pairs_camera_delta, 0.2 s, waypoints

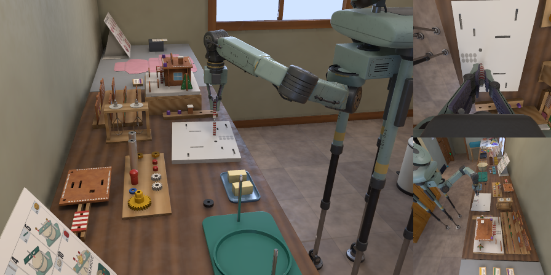R 30 -124 1414, -2 90 45, -100 1 -5, 9. Base. Camera 678, 1 -89 -45

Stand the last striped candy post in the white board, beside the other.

position x=+5 y=+48 z=-4 rotation rx=-0.2 ry=-0.8 rz=-1.0 grip=-9
